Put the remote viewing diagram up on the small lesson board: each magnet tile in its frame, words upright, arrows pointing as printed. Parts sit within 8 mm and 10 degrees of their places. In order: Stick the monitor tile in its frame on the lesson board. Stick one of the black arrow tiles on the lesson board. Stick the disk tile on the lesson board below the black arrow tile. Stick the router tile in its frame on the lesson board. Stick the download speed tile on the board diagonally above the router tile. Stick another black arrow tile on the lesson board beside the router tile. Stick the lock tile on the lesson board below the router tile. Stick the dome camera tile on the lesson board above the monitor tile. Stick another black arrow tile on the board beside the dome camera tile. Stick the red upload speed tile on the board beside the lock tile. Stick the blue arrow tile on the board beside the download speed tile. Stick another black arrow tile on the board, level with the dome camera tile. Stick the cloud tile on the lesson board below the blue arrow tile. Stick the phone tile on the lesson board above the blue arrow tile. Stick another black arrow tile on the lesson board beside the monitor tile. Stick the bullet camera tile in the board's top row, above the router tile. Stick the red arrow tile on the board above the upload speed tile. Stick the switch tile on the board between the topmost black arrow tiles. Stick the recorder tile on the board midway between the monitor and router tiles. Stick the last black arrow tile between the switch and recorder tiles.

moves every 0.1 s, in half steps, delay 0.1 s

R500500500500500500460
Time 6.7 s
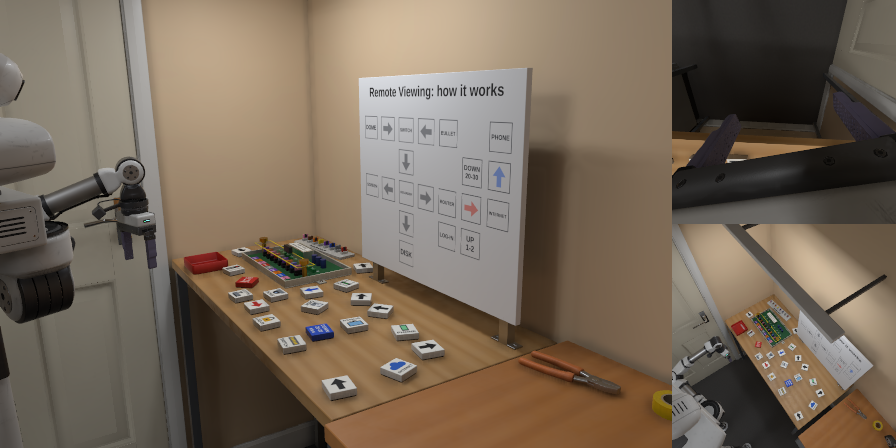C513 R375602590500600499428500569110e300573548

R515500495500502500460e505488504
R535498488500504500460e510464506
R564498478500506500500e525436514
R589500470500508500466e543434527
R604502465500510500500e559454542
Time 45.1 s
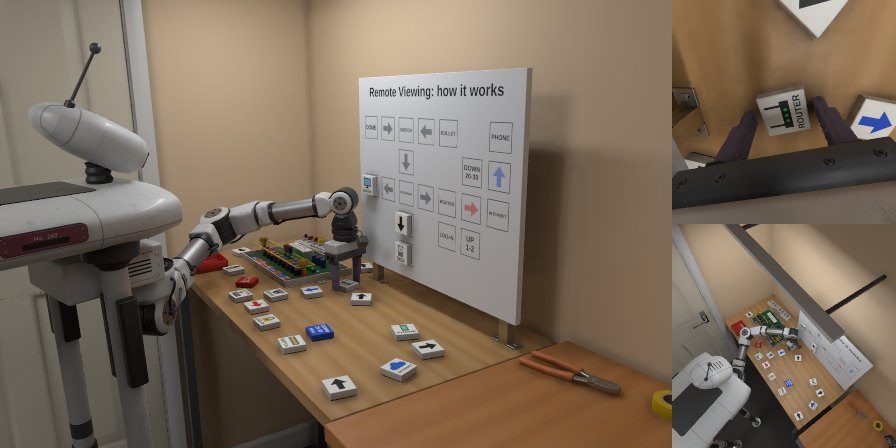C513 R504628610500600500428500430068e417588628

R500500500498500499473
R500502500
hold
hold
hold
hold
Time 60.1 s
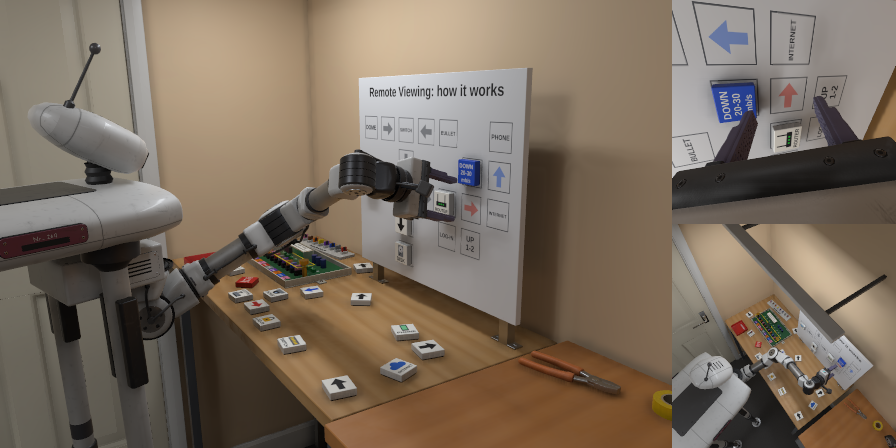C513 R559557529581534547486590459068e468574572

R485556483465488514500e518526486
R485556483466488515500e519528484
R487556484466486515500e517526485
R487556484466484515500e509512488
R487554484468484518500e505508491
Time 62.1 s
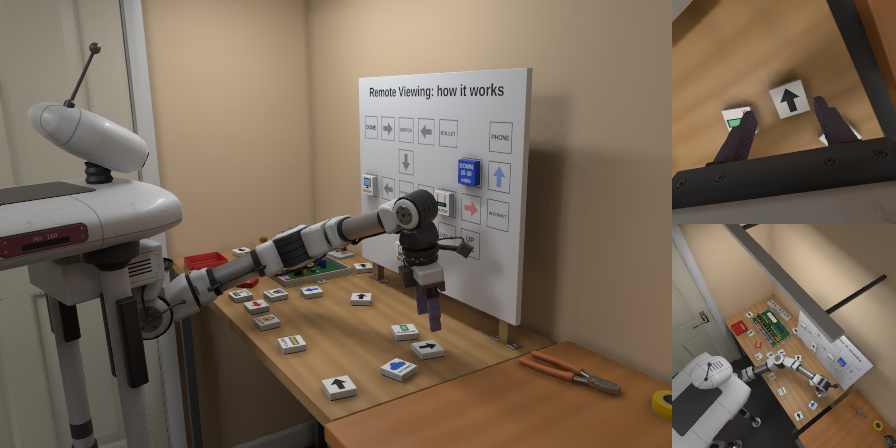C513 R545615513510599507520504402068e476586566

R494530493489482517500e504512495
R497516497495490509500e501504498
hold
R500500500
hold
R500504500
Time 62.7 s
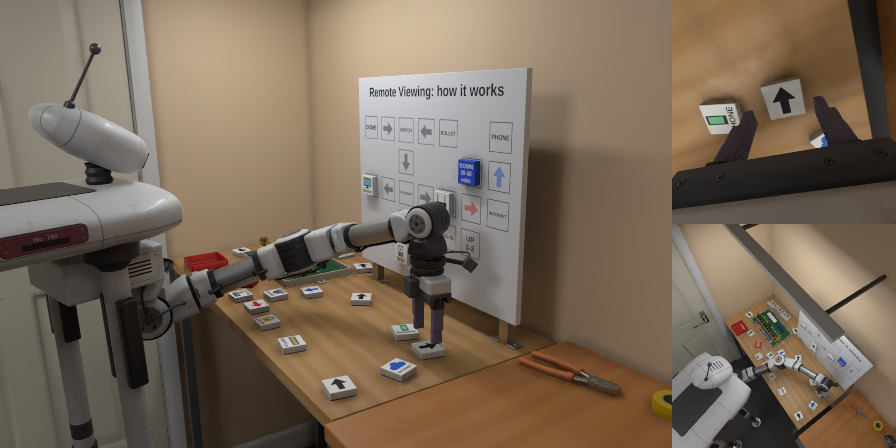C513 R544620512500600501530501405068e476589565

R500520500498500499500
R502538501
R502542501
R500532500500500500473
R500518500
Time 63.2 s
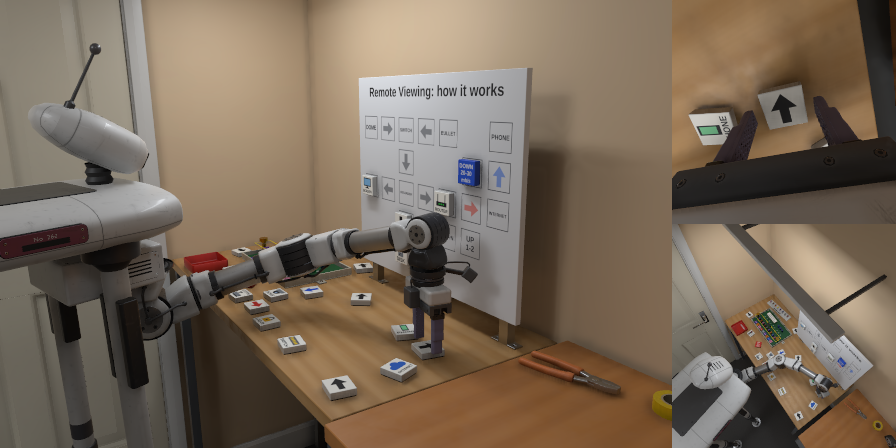C513 R544626512500600500530500405068e477592567

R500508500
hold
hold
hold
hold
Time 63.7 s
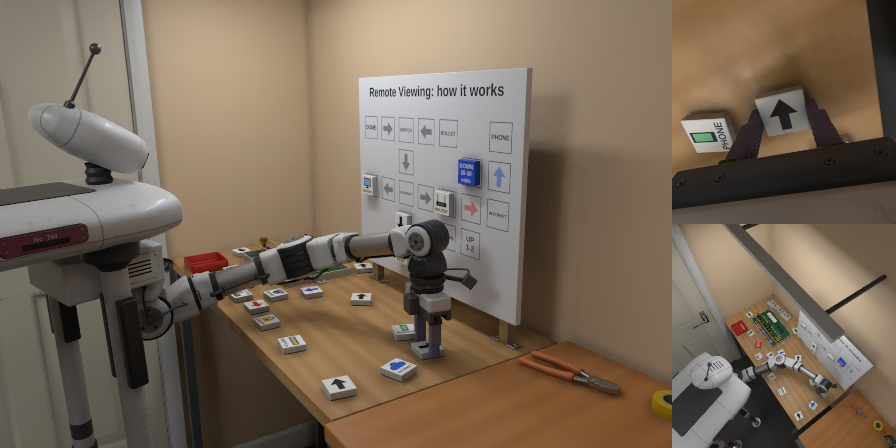C513 R544629512500600500530500405050e477593568

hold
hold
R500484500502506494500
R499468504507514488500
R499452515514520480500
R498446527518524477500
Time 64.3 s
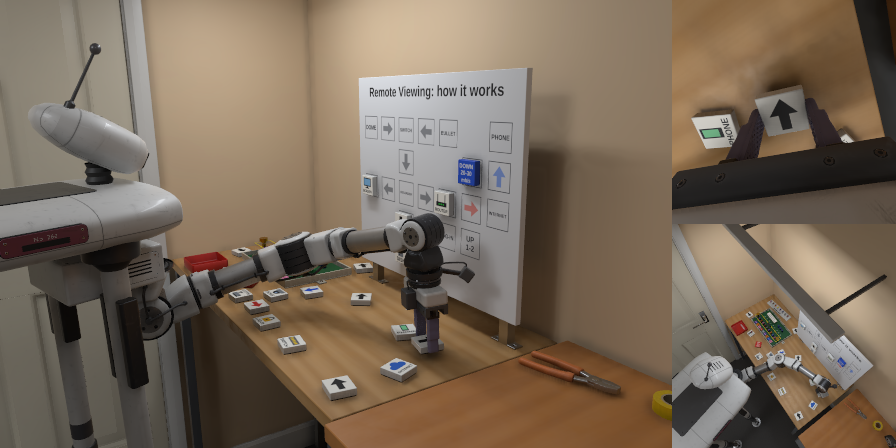C513 R544624512506600503523501403049e476591569

R496446533518526477500
R495452535519526477500
R497456535521524478500
R497456535521524478500
R495456536523524479500
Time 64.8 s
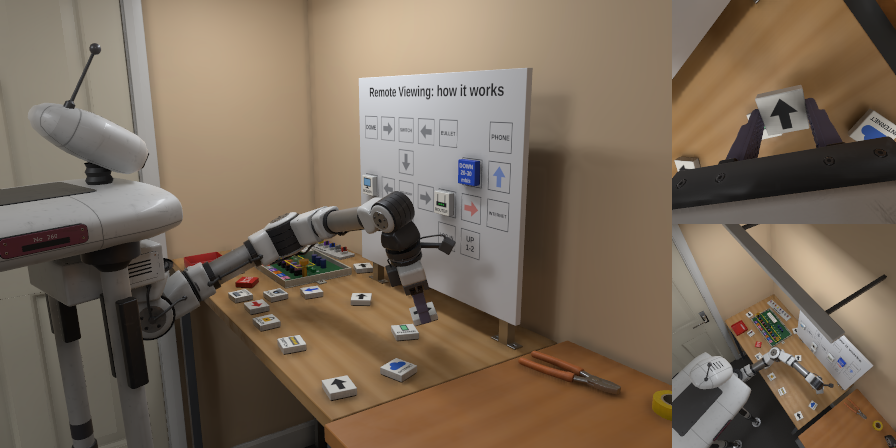C513 R543612520527595515504514401049e470582577

R495456536525524480500
R495456536527522480500
R495456536527522480500e471476530
R495458536528522483500e480496531
R496456539528520483500e480498531
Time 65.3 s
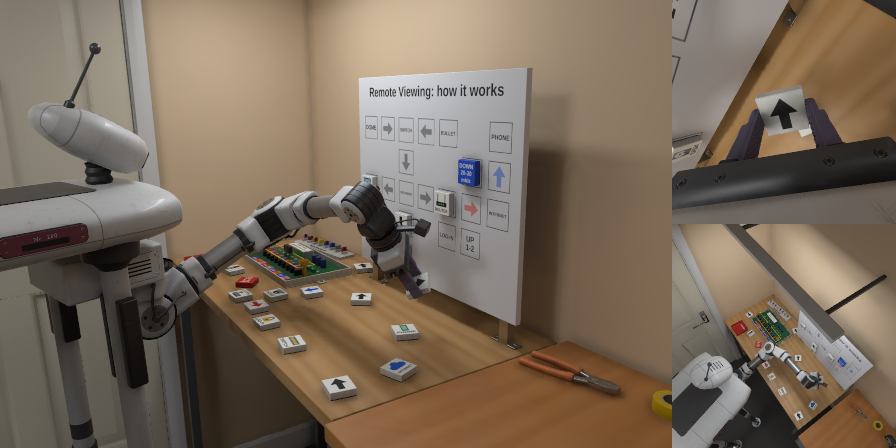C513 R542599531551581528487540409049e462574585

R496458539530518484500e478496530
R494454538531518482500e482502530
R495456536532518482500e478498530
R496456539532516484500e478500530
R496454539534514485500e478504528
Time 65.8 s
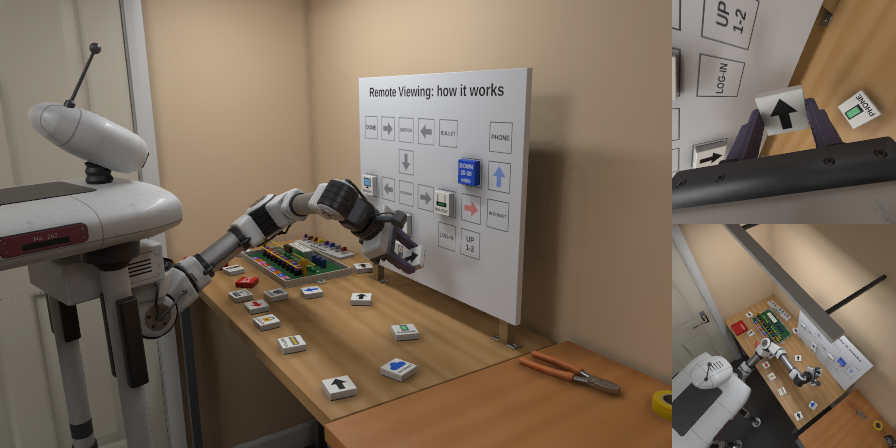C513 R541589540566565537480563425049e457573593

R498456540534514485500e477500527
R498458540535514486500e478506530
R496456539535512486500e476504529
R498458538535510486500e475502527
R500456539535508486500e478508528
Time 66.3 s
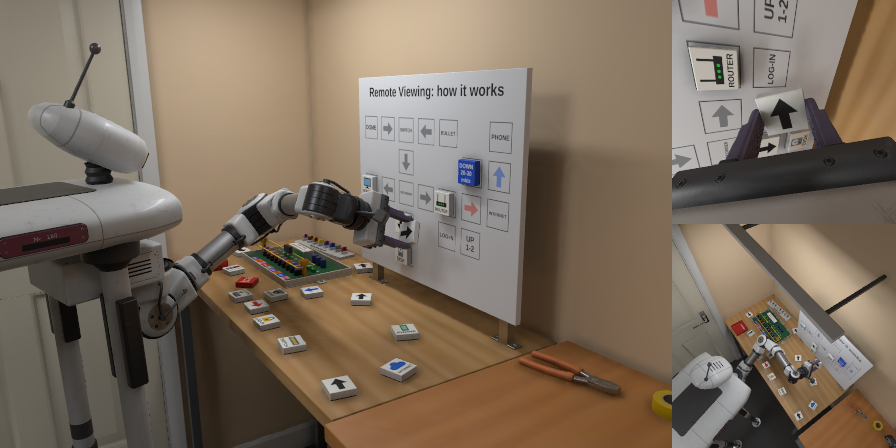C513 R540576551580540545483587454049e451574601

R499456540535508486500e474506529
R503458542537506487500e468498526
R506458541537504487500e475506525
R511462538537504487500e480512524
R517474534532502489500
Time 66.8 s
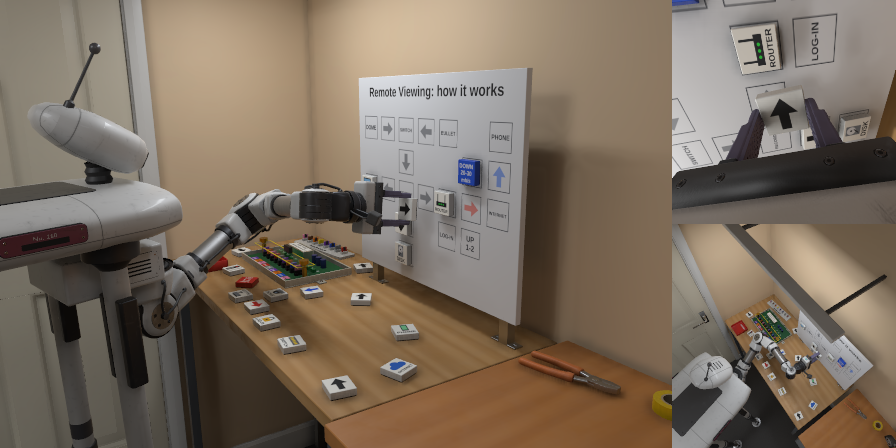C513 R541565562586514549492599486049e444575608

R518484526524500492500
R525490518513500494500
R528496517
R519500512
hold
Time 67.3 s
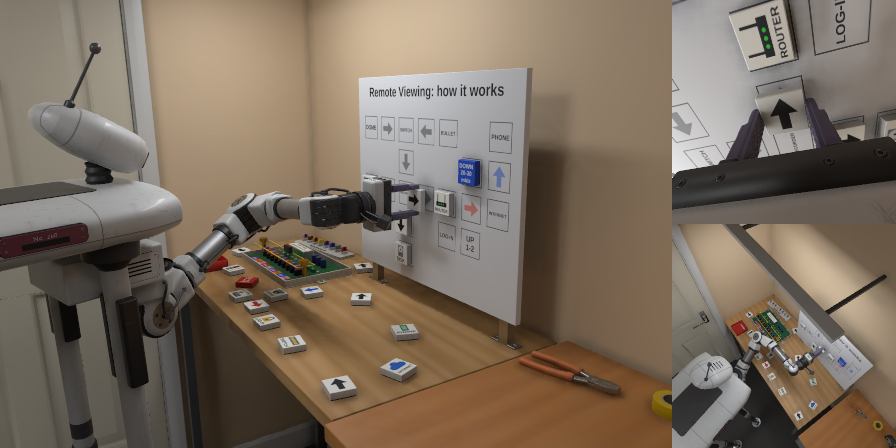C513 R547562568587501549498600501049e441576610

hold
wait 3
R504496501500500500510
R507492503500500500509
R512492507
R514496508
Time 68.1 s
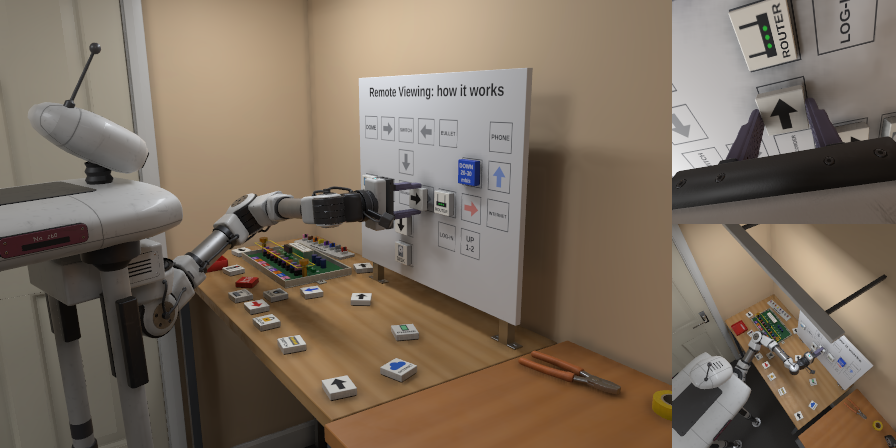C513 R547561568587501549498600501049e442576610

R512500507
R507500503
R505500504
R505500504
R503504503
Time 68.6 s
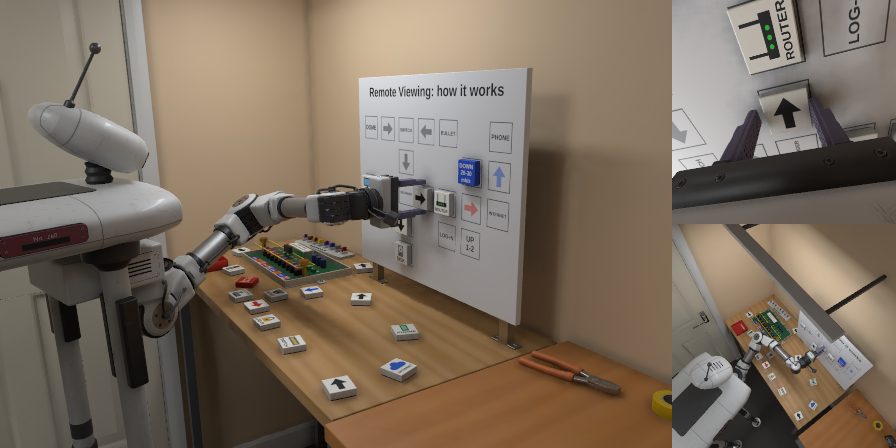C513 R550560570587501549498600501058e442576609

R500508500
R500506500
hold
hold
hold
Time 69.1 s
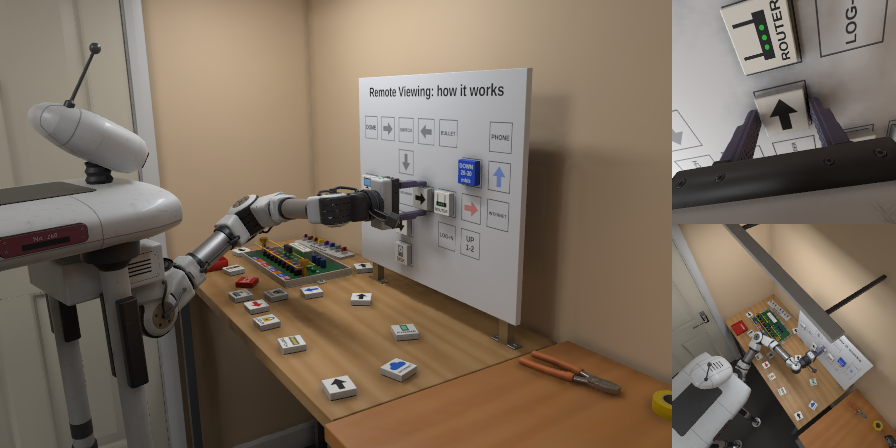C513 R551561570587501549498600501058e442577610

R485502490495500509510
R465504480489500517500
R441514475486500525500
R427530478484500530500
R419542482481500531500
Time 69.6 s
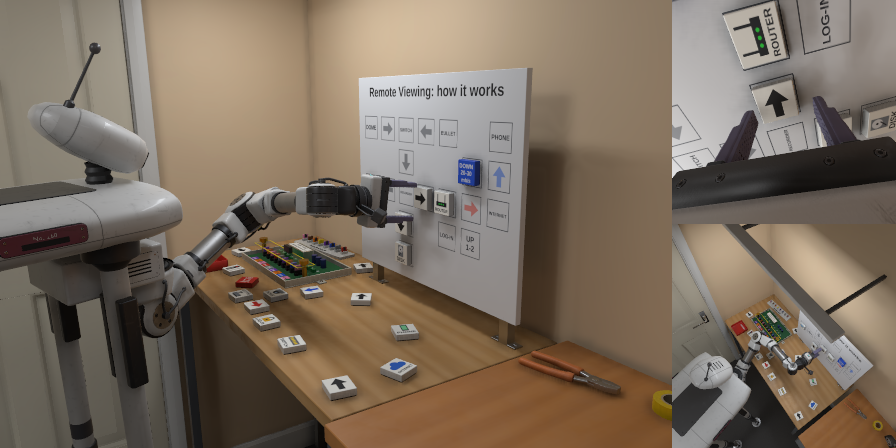C513 R542564566586517548485599493068e441575610

R418546484481500533500
R418548484481500533500e493514512
R418550485480500535500e498518512
R418552485480500535500e498518512
R418550485481500533500e483500511
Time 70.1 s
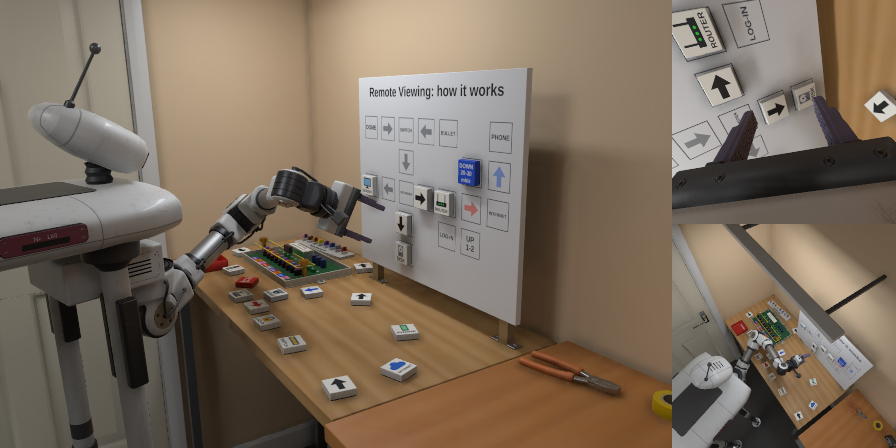C513 R520576562576549542456587477068e438577613

R418550485481498533500e472490511
R415550487483498534500e463482512
R416552485482500536500e463486512
R418550485480500535500e458486514
R418552485480500535500e458490514
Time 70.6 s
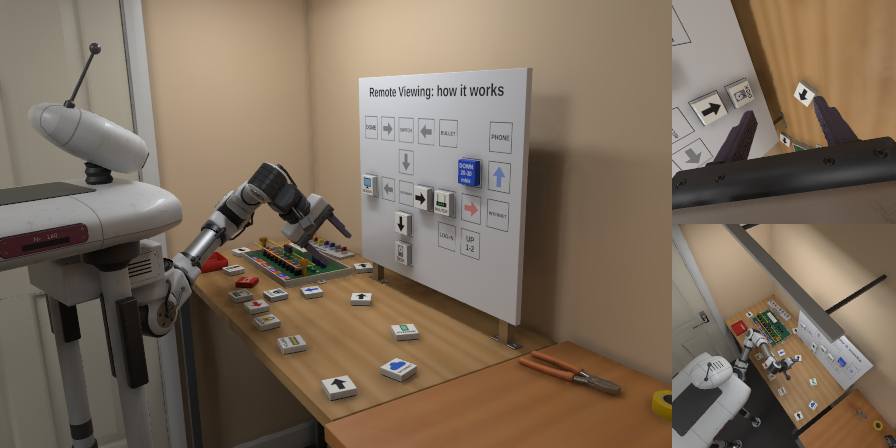C513 R500587558559573533435568466068e431575616

R418552485481498533500
R418554485481498533500e469506518
R420554486480500535500e463504518
R419554488480500535500e469516520
R420556486480500535500
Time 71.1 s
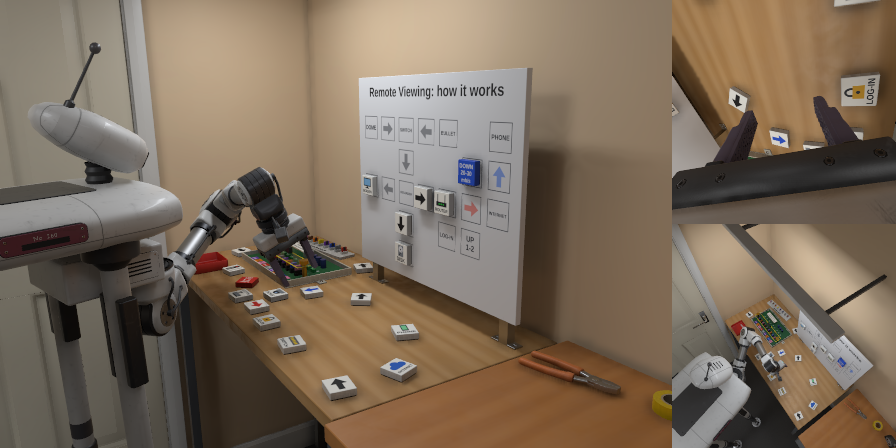C513 R476602554531593517418536456068e421575621

R423560488480500535500
R430560488481500533500
R446554490485500528500e479522515
R466544493487498523500e471502508
R484526496e480496503
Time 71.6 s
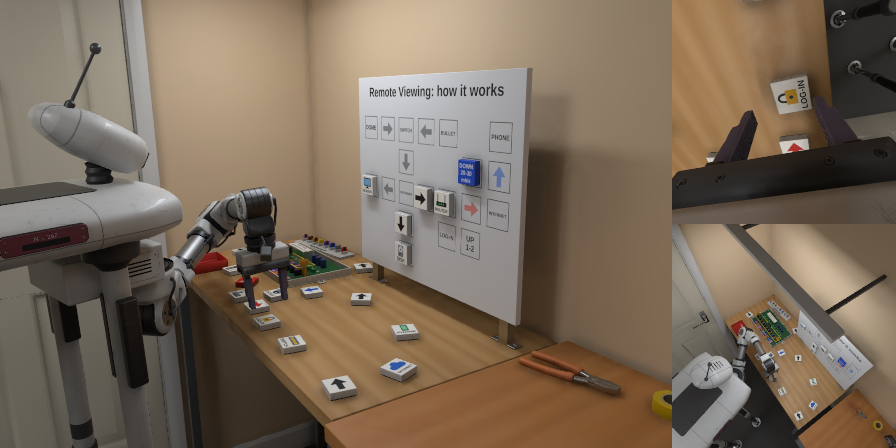C513 R459617551504600502412504453068e416583626

Re493498502
R500500500499502502500
R500500500
R500500500500500500500
R500504500
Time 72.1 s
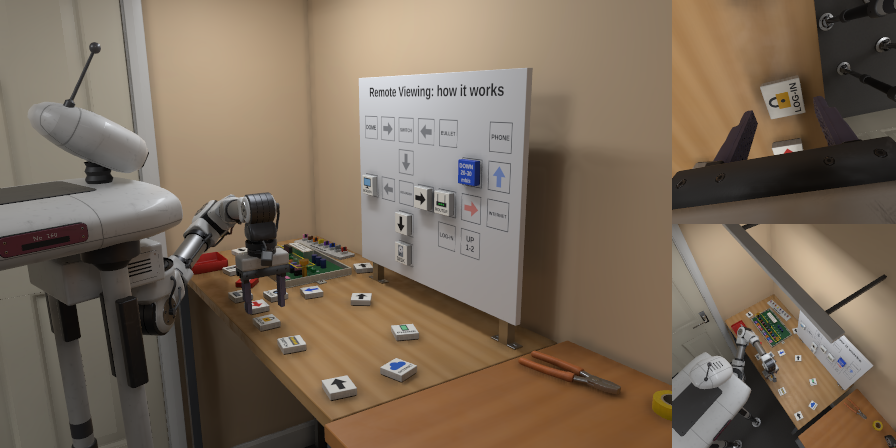C513 R458619551500600500412500453068e414583627

R500520500
R500540500
R502542501
R502534501500502500473
R500520500
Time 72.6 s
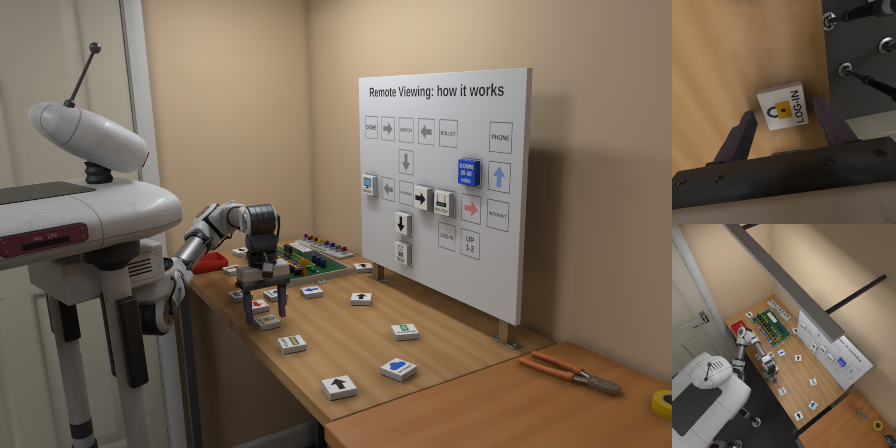C513 R458626551500600500412500452068e414585628

hold
hold
hold
hold
hold
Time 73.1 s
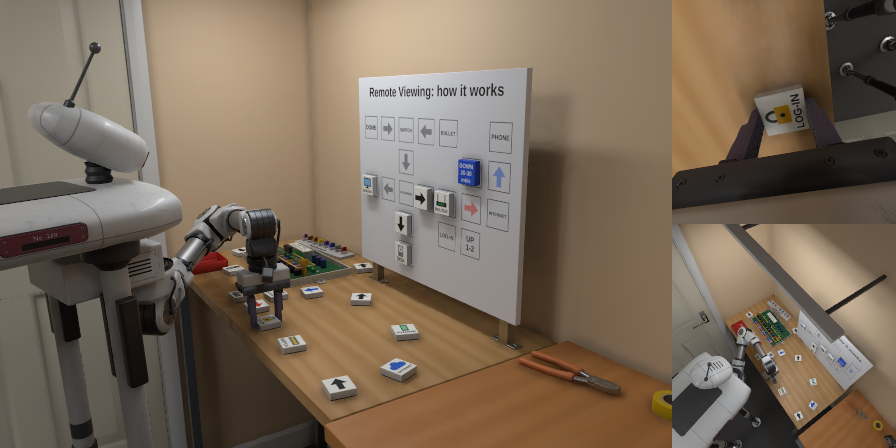C513 R458628551500600500412500453049e414587628

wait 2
R503484499505500491500
R510466497511500483500
R533452498515500473500
R561448498516500470500
R579450496519500469500
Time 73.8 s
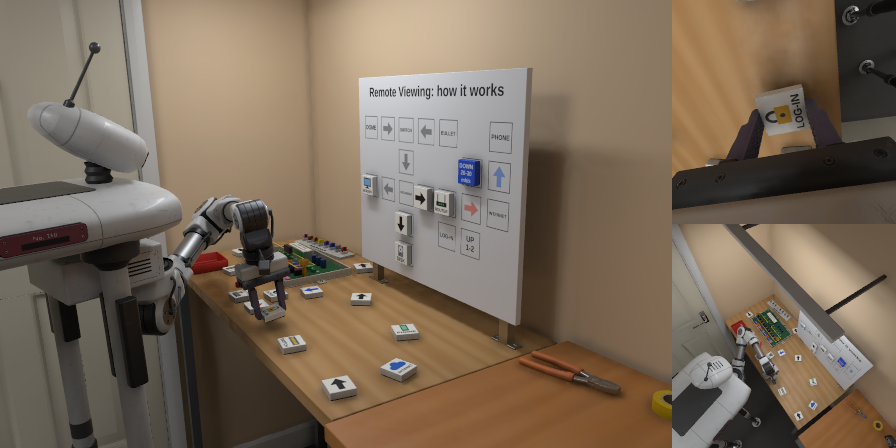C513 R461622551511599506412513454049e414581626

R585454496519500467500
R587458497520500465500e533466470
R587458497518500464500e547488473
R588460495517500466500e547490473
R587460497519500467500e547492473
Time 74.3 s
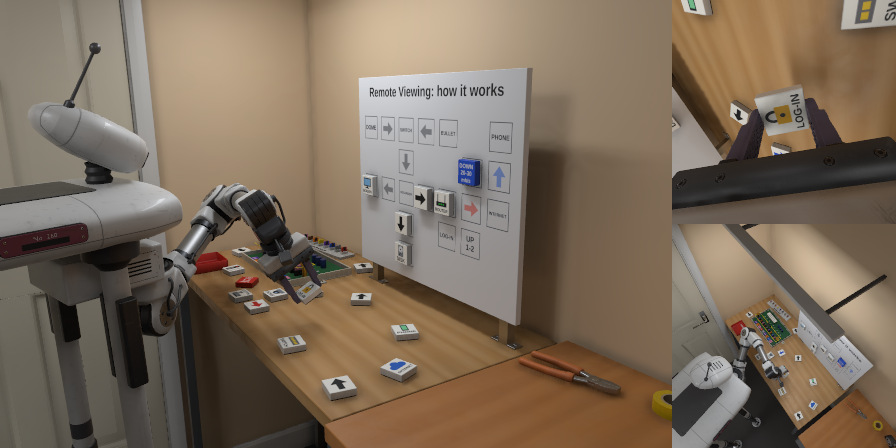C513 R485609550542587524423549459049e423571618

R585460496519500467500e549498474
R587462497518500464500e542496473
R587462497518500464500e544502474
R585460496520500465500e546506475
R585462496519500467500e550518476
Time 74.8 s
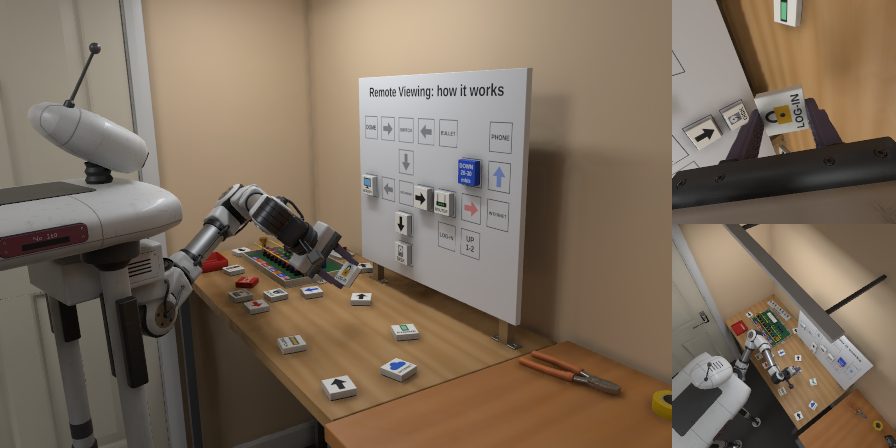C513 R508599549566565537442576470049e435570611

R587462497519500467500e544512476
R586464499519500467500e537508476
R585464501520500465500e538516478
R584466500520500465500e536516479
R585466501519500467500e538520480
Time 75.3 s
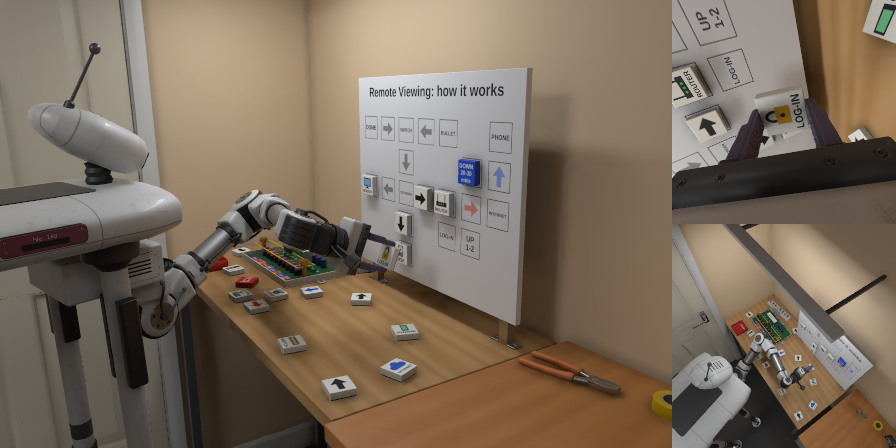C513 R530589548581535547468594484049e446573604

R585466503519500467500e537526482
R583470506517500466500e530520484
R569478510515502472500e518510486
R553484512512502479500
R541494516509500488500
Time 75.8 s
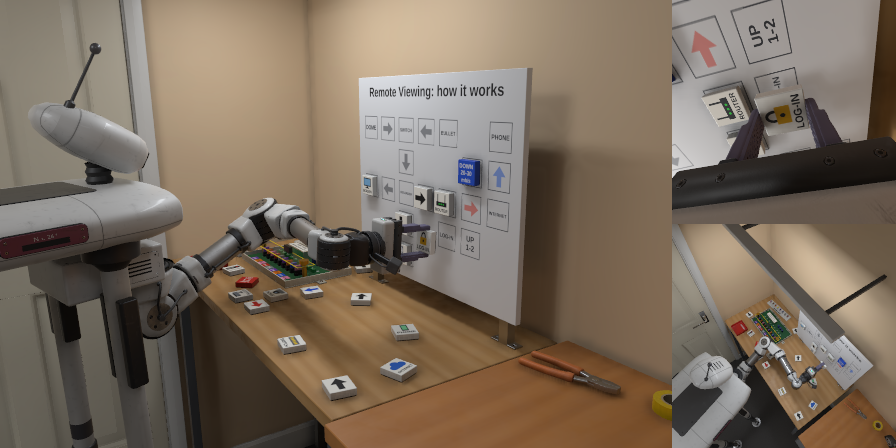C513 R549581549586506550494600498049e454577599

R533500519
R519502512
R507502505
hold
hold
R504496501498502499510
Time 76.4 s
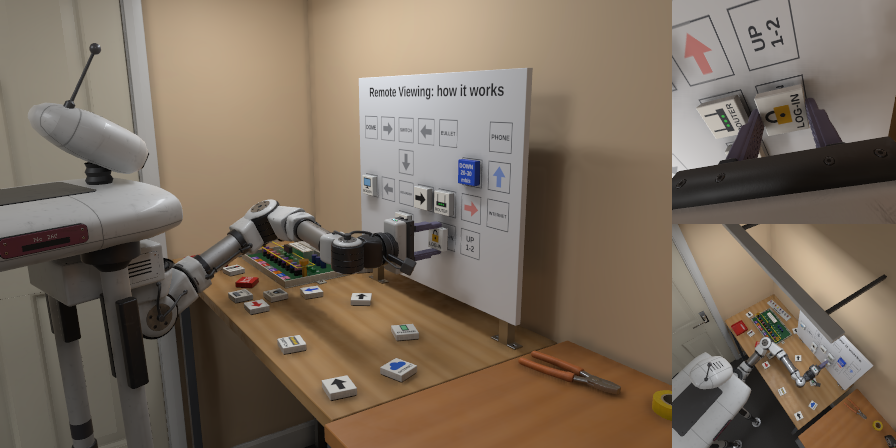C513 R556580552587500550499600502049e455578598

R509492504497502501509
R512494507
R514498508
R512500507
R509500505
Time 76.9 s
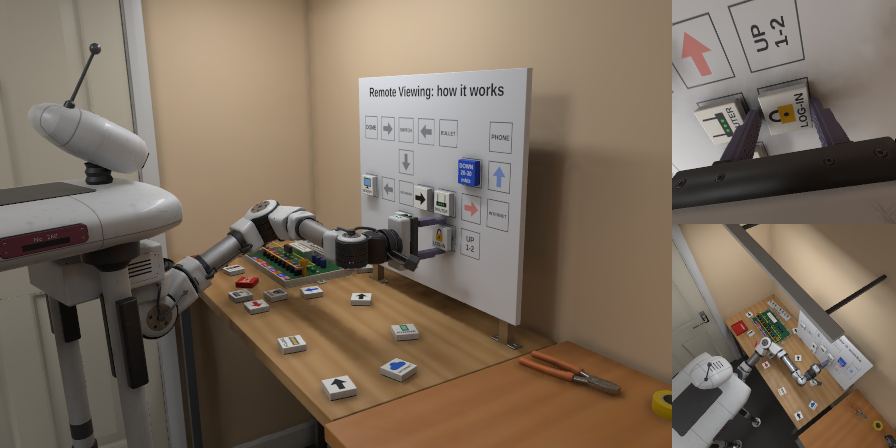C513 R559580554587501549498600501058e455578598

R505500504
R504500501
R504504501
R502508501
hold
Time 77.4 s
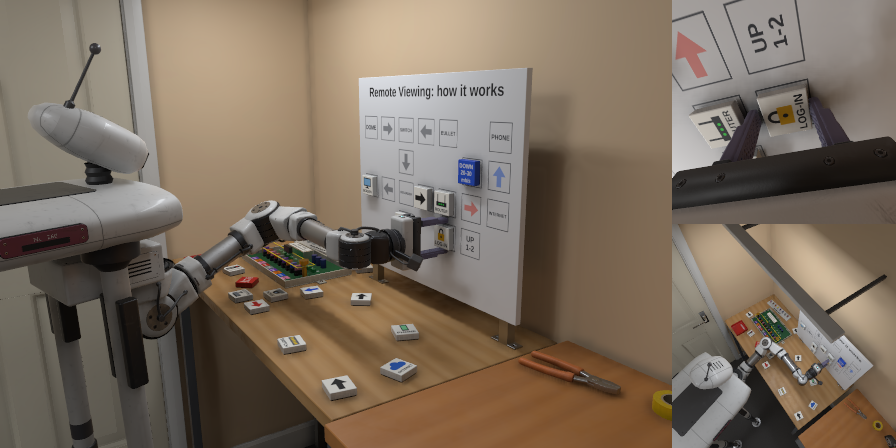C513 R560580554587501549498600501058e456579598

hold
hold
R481502488495500509510
R460504482489500517500
R435510496484500524500
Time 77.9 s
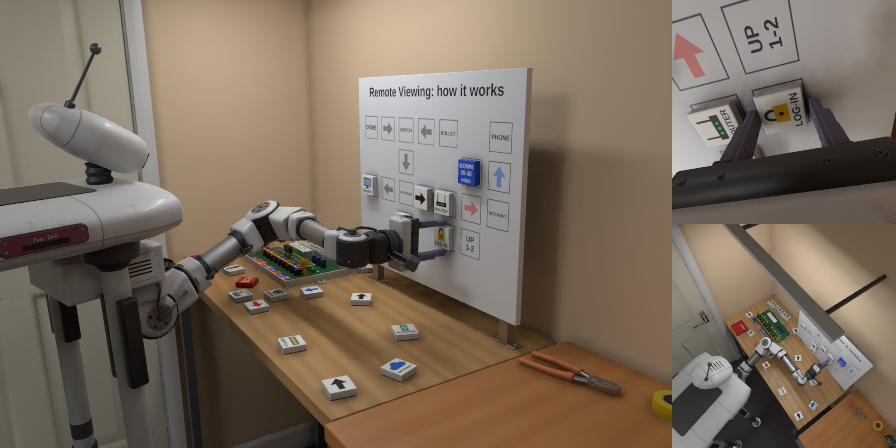C513 R558581553587506549494600498058e455579598

R419520516482500530500
R409528529481500531500
R409530536481500533500
R410532540479500533500
R410532540481498533500e453524549
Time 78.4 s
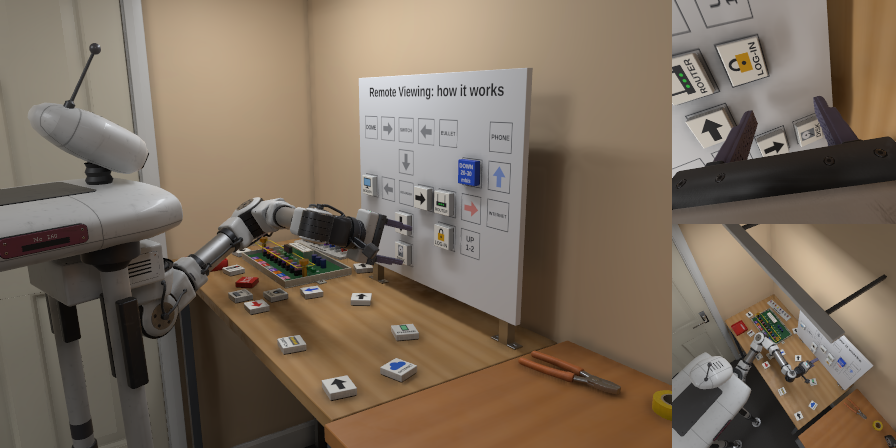C513 R536587558581536545468593483068e445578608

R411532543481498533500e455528545
R411532543480500535500e453532544
R410532545480500535500e437514542
R411532543481498533500e422496536
R411532543481498533500e409482531
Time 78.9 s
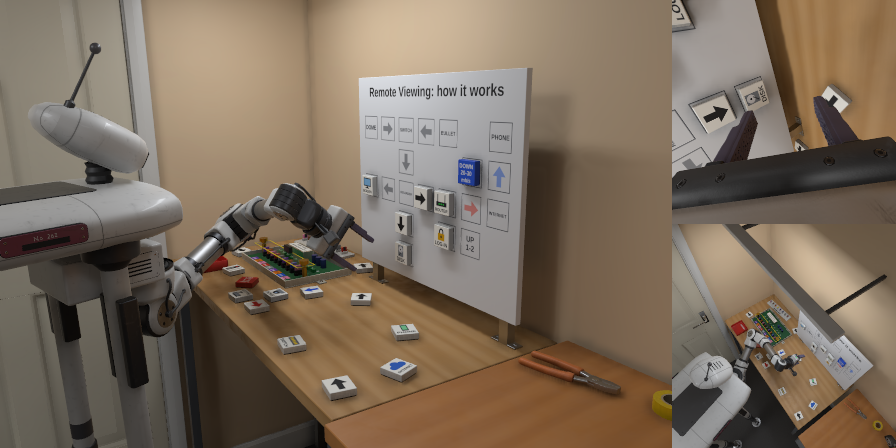C513 R512595569566566536442575468068e431584621

R411532543480498535500e418498530
R411532543480498535500e419504527
R411534543480498535500e416508523
R410534545481498533500e408500516
R411534543481500533500e410502512
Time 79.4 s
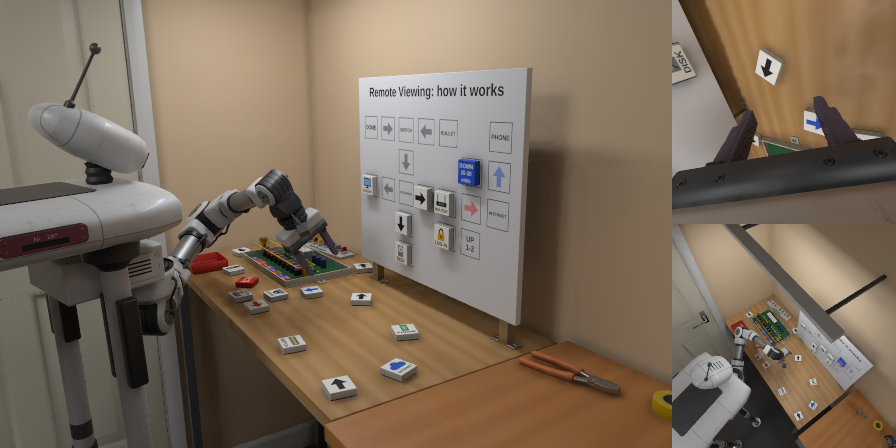C513 R491602579545586525426551457068e409584628

R413534543480500535500e410500506
R413536542480498535500e418504503
R415540542481498533500e418500496
R419544537481498533500e425500495
R437544529485500528500e450506496
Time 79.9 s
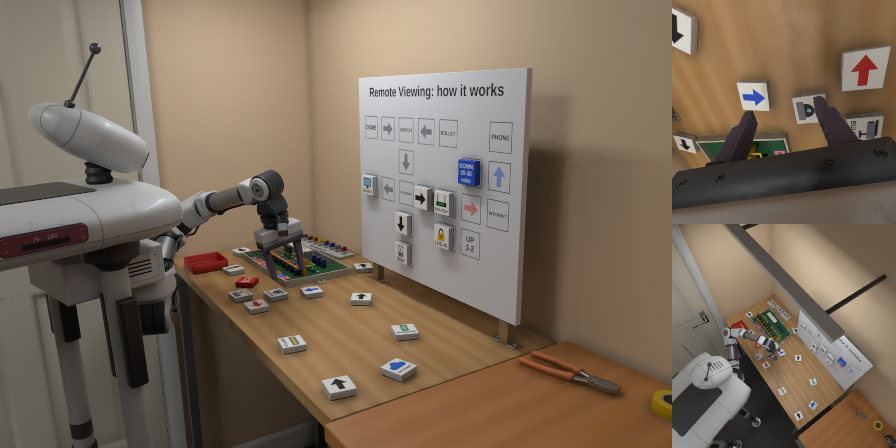C513 R468612591516598508415518450068e386585630

R459540518490500522500e470502495
R480524507493500512500e484496496
R495508502
R500500500
hold
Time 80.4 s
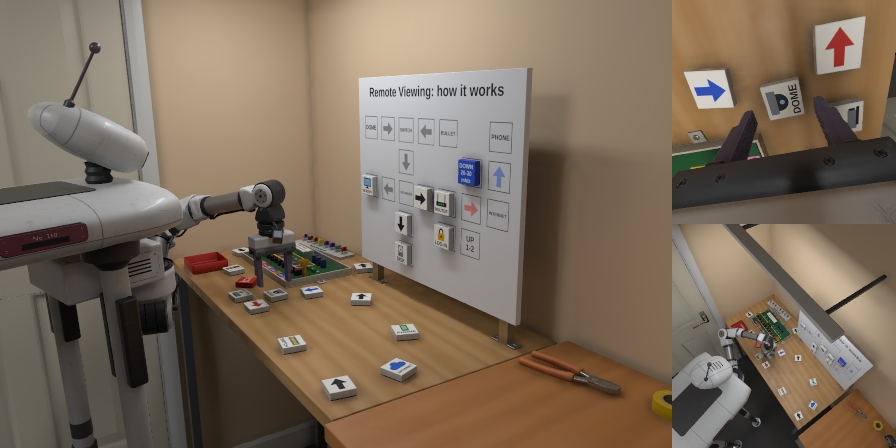C513 R458619595500600499414500449068e377585629

R500504500
R502522501502500501500
R504540501
R502540501
R500532500
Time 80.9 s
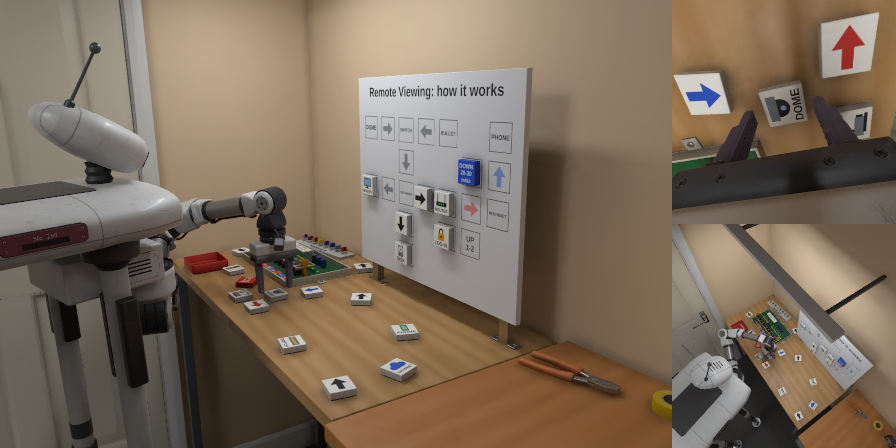C513 R458625595500600500414500449068e378586630

R500518500
hold
hold
R500500500500500500473
hold
R500502500
